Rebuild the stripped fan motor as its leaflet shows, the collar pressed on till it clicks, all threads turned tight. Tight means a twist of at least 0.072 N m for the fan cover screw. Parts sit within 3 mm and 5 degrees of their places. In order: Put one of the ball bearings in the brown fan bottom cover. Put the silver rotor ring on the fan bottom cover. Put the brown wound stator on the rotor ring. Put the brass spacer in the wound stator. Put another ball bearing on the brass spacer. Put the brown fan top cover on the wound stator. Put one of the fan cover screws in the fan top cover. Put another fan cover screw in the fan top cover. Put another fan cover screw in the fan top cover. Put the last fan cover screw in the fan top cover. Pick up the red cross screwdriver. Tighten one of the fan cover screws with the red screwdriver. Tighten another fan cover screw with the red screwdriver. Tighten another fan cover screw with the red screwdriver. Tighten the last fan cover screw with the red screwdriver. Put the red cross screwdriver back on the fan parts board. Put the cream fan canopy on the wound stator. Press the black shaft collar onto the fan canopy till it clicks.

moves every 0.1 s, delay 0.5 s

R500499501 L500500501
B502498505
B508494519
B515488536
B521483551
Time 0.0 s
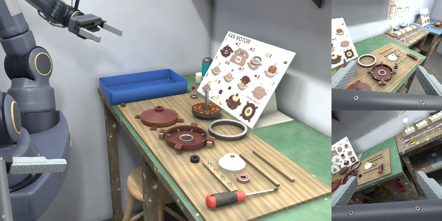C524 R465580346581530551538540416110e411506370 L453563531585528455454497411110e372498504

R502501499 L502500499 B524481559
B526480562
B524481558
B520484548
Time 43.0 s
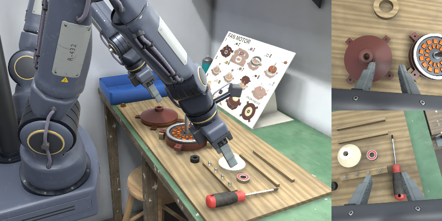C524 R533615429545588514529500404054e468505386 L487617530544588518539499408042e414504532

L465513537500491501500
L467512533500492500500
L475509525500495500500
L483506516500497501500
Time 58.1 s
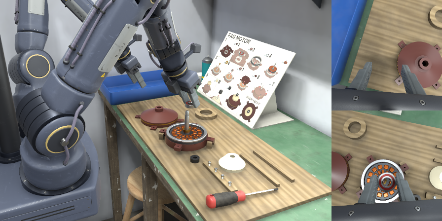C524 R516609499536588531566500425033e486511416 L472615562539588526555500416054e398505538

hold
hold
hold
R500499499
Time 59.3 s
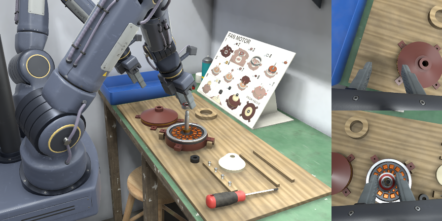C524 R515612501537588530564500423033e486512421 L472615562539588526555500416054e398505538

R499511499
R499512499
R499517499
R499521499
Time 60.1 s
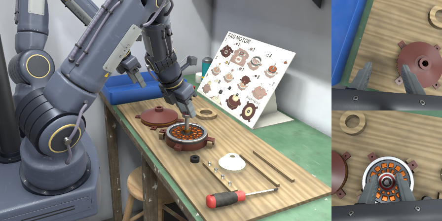C524 R515620501537588531564500423033e488515425 L472615562539588526555500416054e398505538

R500505499
hold
hold
hold
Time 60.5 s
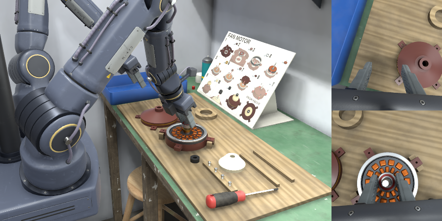C524 R515628501537588531564500423033e490518430 L472615562539588526555500416054e398505538

R500499499500500500516
hold
hold
hold
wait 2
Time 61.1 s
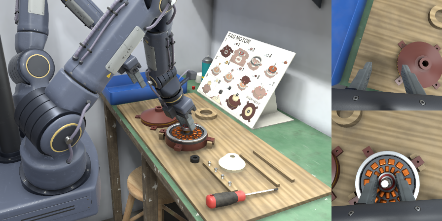C524 R515630501537588531564500423033e490518433 L472616562539588526555500416054e398505538

hold
hold
R499489500 L505501492
R499477499 L511504483500501500500
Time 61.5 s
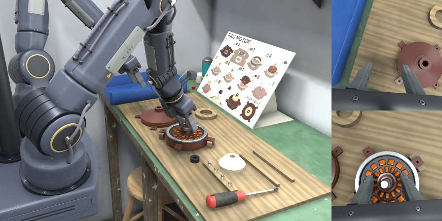C524 R515630501537588531564500423049e490518433 L472615562539588526555500416054e398505538

R500464499 L518508472500502500500
R500456497 L522510465500502500500
R502458489500502500500 L523510465
R504467478500504500504 L520509470500501500500
R508484465500505501500 L515506477500502500500
R511498454500507500506 L510503484
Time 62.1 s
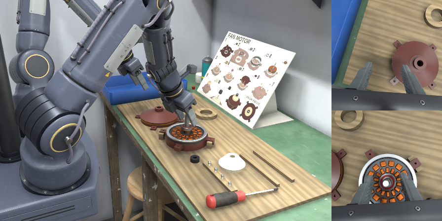C524 R515624501537588531564500423049e488516430 L476617557539588525554500416054e400505539

R512505450499508500500 L505501492
R511506450500508500503
R512506449500508500500
R512506448500509500500
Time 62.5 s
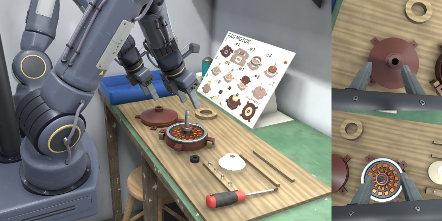C524 R517607494538588530561500421049e483510417 L485621544540589524552500415054e413508540

R512506449499508500500
R511506450499508500500
R512506448500509500500
R511506449500508500503
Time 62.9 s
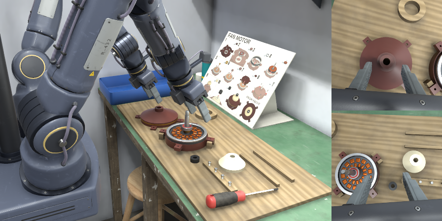C524 R522610473541588525552500414058e478507405 L487622541540589524552500414054e417509540

R510505454500507501500
R509505459500507500500
R507503470499505500500
R504501480499503500500
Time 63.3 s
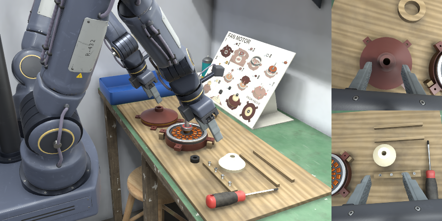C524 R528612451543588519540500409058e473505395 L487622541540589524552500414054e417509540

R502500490
hold
hold
hold
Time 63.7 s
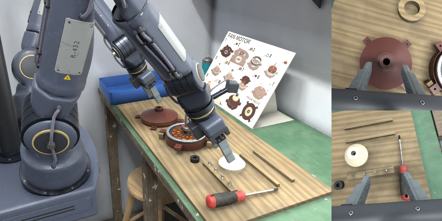C524 R533615432545588515530501405061e468504389 L487622541540588524552500414054e417509540

hold
hold
hold
hold
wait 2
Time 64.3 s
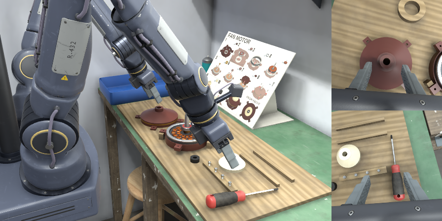C524 R534615429545588514529500404061e467504388 L487622541540588524552500414054e417509540

L504507503e509507507
L510515506500499500500
R499500501 L510518506
L507516504
L503514502
L500512501
L499507500
hold
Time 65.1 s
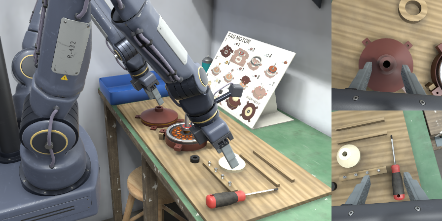C524 R534615429545588514529500404061e468504388 L490625542540589524552500415054e421511542

hold
hold
L500499500500500500460
L500499500500500500460
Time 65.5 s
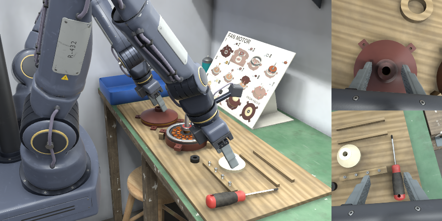C524 R534615429545588514529500404061e468504388 L492632543540589524552500415054e427515545

L499499499500500499460
hold
L499500500500500500500
L499500500500500500460
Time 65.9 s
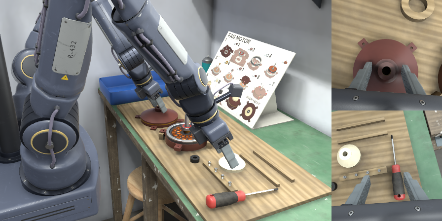C524 R534615429545588514529500404061e468504388 L492633543540589524552500415054e427516545

hold
hold
hold
hold
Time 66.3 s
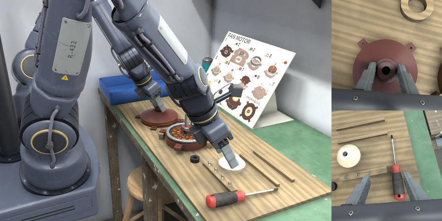C524 R534615429545588514529500404061e468504388 L492633543540588524552500415033e427516545

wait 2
L499489500
L499476500
L500460500
L501449498
L504448490500501500500
L509452480500502500500
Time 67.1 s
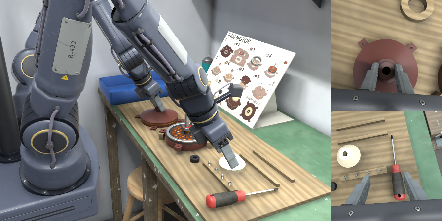C524 R534615429545588514529500404061e468504388 L492633543540588524552500415029e427516545

L517464468500503500500
L522476459501504499500
L524486454501504499500
L524489452500505500500
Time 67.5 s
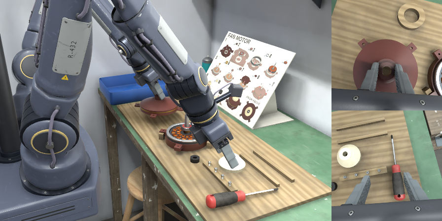C524 R534615429545588514529500404061e468504388 L492618543540588524552500415029e416508540

L524490451499505500500
L524491453500505499500
L521494457500504499500
L517499464500503499500
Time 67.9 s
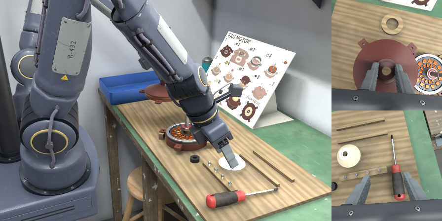C524 R534615429545588513529500404061e468504388 L499603531541588523549500413029e413506536

L510506479
L503511493
L499508500
L498502501500501500500
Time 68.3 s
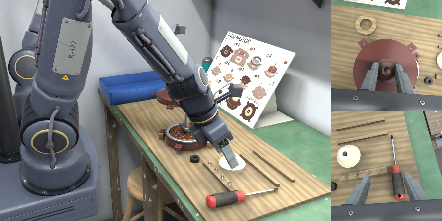C524 R534615429545588513529500404061e468504388 L510599510542588520543500410029e426508532

hold
hold
L498509500
L498519500
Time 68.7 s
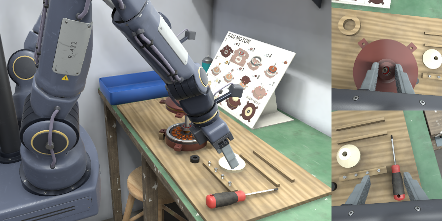C524 R534615429545588514529500404061e468504388 L515602500543588519540500409029e434510528

L498524501
L499522500
L498518500
L498515500
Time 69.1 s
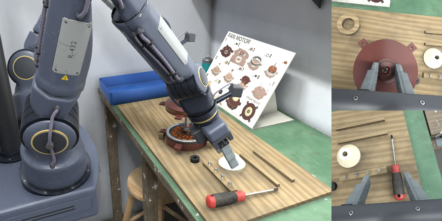C524 R534615429545588514529500404061e468504388 L515602500543588519540500408029e434510528

L499516500
L499520500
L499518500
L498514500
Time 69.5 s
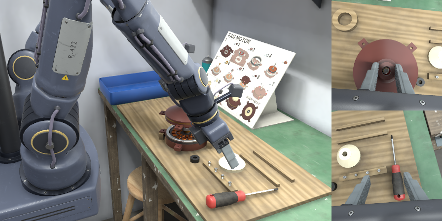C524 R534615429545588514529500404061e468504388 L515612501543588519540500408029e439513527

L498510500
L499508500
L499504500
hold
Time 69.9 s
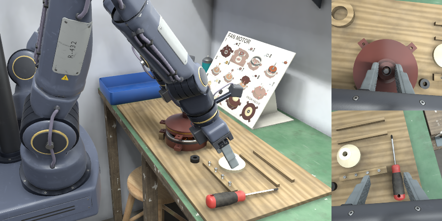C524 R534615429545588514529500404061e468504388 L515620500543588519540500408029e444516525

hold
L499499500
L499499500500500500516
hold
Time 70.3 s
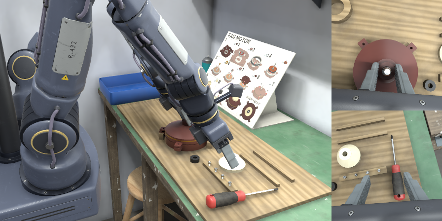C524 R534615429545588514529500404061e468504388 L515626501543588519540500408029e447518524

hold
hold
hold
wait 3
R498504508498494503492 L499488500
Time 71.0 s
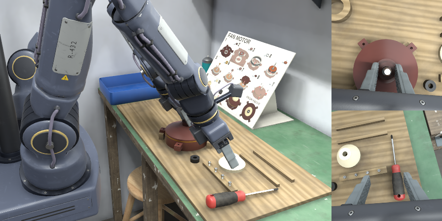C524 R534615429545588514529500404061e468504388 L515626501543588519540500408029e447518524

R496509518495487506481 L499475501
R494513526493481508500 L498462503
R493516531491477509478 L494456507500499500504
R493517532491476510500 L485468519500498500500
R493517533491476511494 L477484533500498500507
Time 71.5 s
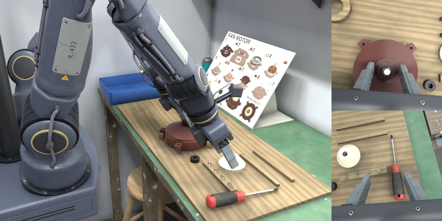C524 R534615429545588514529500404061e468504388 L515626501543588519540500408045e447518524

R493517531491476510500 L471498543500497500500
R493516530491476510500 L469504545500496500504
R494515530491476510500 L468507545500496500500
R495515527492478509500 L468507545500497500503
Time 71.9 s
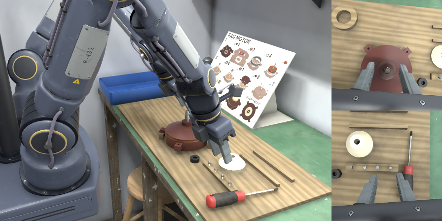C524 R532621439531594514553495415030e478509390 L514612502543588519540500408045e438512527

R496514518495485506500 L467507546500496500500
R497511509497492503500 L468506545500496500500
R498506503 L469506544500496500500
L468506545500496501500
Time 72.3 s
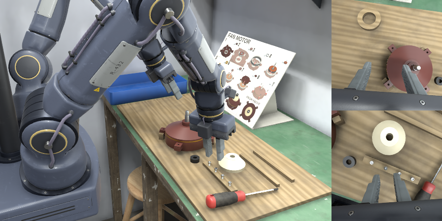C524 R529629452511599508580496441024e494518397 L502609519542588521544500410056e423507534

L470505541500497501500
L474505537501497500500
L480504528
L487502518500498500500
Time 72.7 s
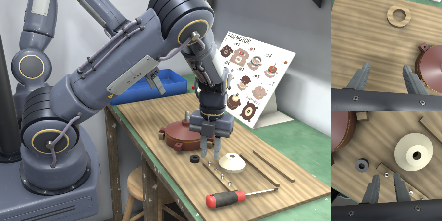C524 R528635461500600500592500462024e503527405 L489612538542588523549499413059e409505537

L493500509
hold
hold
hold
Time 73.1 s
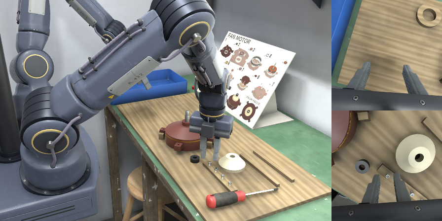C524 R527636461500600500593500462024e503528405 L476615556540588525553500415059e400504538

hold
hold
L500500499
hold
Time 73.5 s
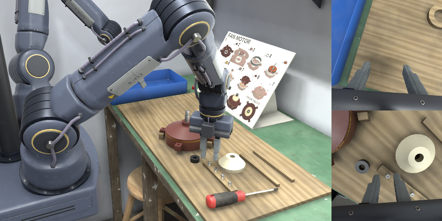C524 R527636461500600500593500462024e503528405 L472615561540588525555500416059e398504538

hold
L499499499
hold
R499500499
R498504496
R497509493
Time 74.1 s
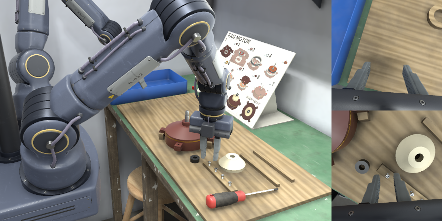C524 R527636461500600500593500462024e503528405 L473615561539588525555500416059e398504538

R498510494
R499507497
R499504499
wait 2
R500499500500500500476
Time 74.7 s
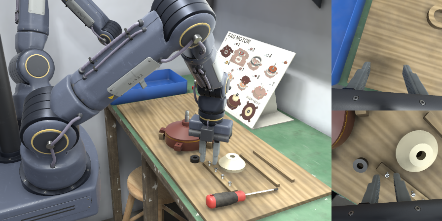C524 R527638459500600500593500462024e504528405 L473615561539588525555500416059e398504538

hold
hold
hold
R499499499
hold
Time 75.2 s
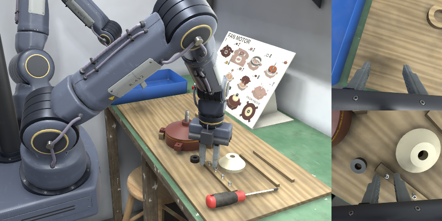C524 R527640459500600500593500462024e504529405 L473615561539588526555500416059e398504538

hold
hold
R499489499
R498477501
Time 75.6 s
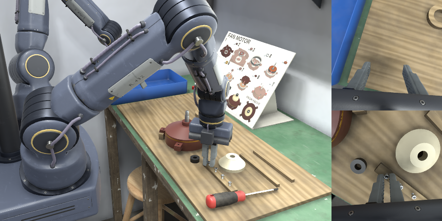C524 R527640459500600500593500462008e504529405 L473615561539588526555500416059e398504538

R490471509500501500500
R481471518500502500500
R471479528500503500500
R465487534500504500500
R464493534500504500500
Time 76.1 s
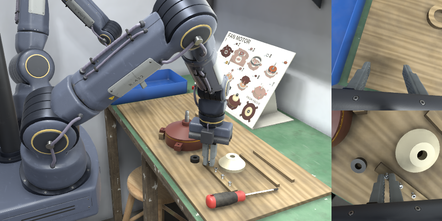C524 R527638459500600500593500462008e504528404 L473616561539588525555500416059e398504538

R468495530500504500500
R478500521
R489504510
R496504503
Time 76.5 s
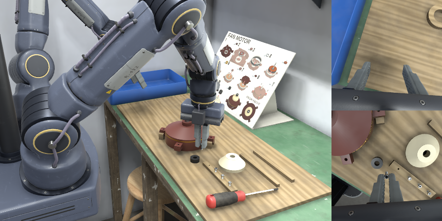C524 R519627467500600500591500459008e499522406 L472615561539588526555500416059e398504538

hold
hold
R500499499500501500500
hold
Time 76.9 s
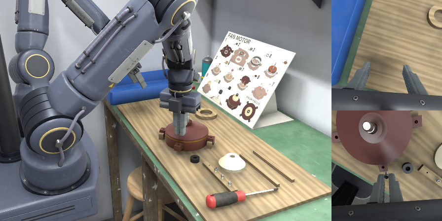C524 R506625479500600500589499455008e497521416 L472616561539588525555500416059e398504538

hold
hold
hold
R499500499
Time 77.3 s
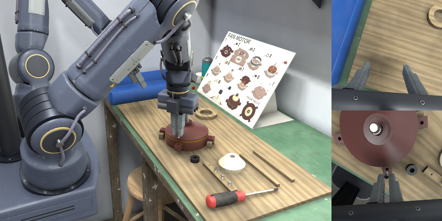C524 R505626480500600500589500455008e497521417 L473616561539588525555500416059e398504538

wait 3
R500505498
R499511498
R499512498
R499509499
R499507499
R499506499
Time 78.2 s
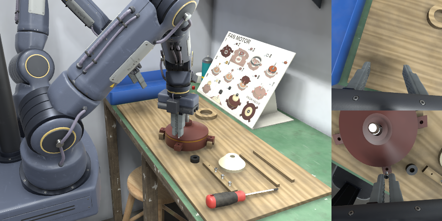C524 R505627480500600500589500454008e497521418 L472615561539588525555500416059e398504538

R500505500
R500505500
hold
hold
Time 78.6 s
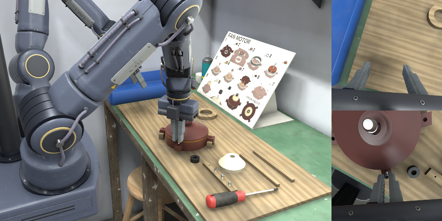C524 R505632480500600500589500454008e499523419 L473616561539588525555500416059e398504538

R499501500
R498500500
hold
R498500499
R499500497
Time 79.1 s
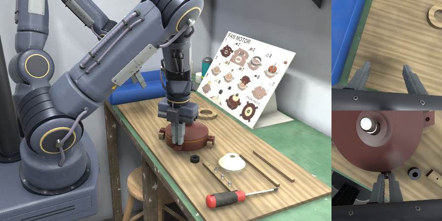C524 R506633480500600500589500454008e500524420 L472615561540588525555500416059e398504538

R500499497
R501499498
R501499498
R502499498
R502500499
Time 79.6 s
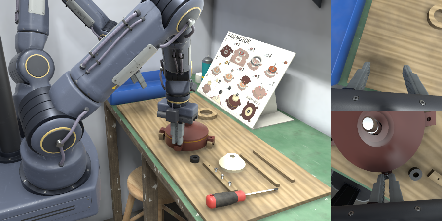C524 R505634480500600500589500454008e500524420 L473616561539588525555500416059e398504538

R502500500
R502500501
R501499501
R500499501
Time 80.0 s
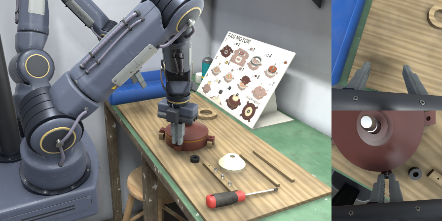C524 R505634480500600500589500454008e500524420 L472616561540588525555500416059e398504538

R500500500
R499500499
R499500499
hold
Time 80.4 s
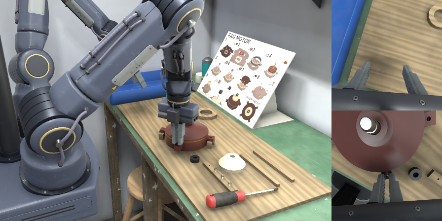C524 R505634480499600500589501454008e500525420 L472615561540588525555500416059e398504538

hold
R500501499
R500503499500500500510
R500502499500500500506
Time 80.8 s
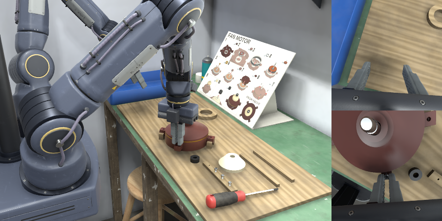C524 R505634480500600500589500454008e500525420 L473616561539588525555500416059e398504538

hold
hold
hold
hold
hold
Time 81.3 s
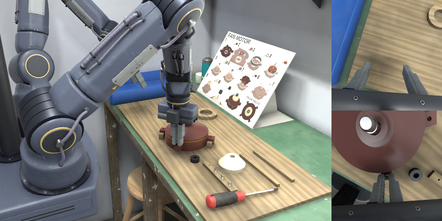C524 R505635480500600500589500454008e500525421 L472615561539588525555500416059e398504538

hold
R499491499
R501484497500500500503
R510487488
